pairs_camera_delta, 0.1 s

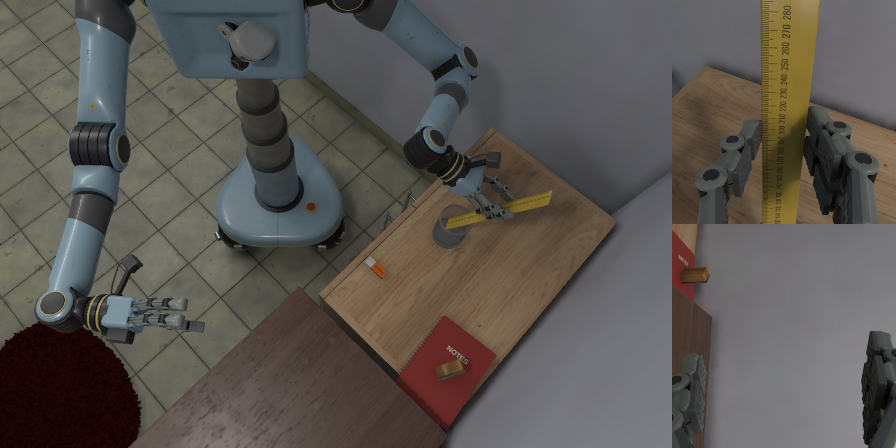R -241 166 805, 100 8 -2, 2 -39 -92, 104. L 364 -37 1004, 81 50 30, -39 85 -36, 34. Camera 1139, 1 -38 -92

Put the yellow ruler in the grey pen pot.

R: position x=+0 y=+0 z=+0 | L: position x=-7 y=+8 z=+25 rotation rx=+0.0 ry=-0.1 rz=+0.0 grip=-5
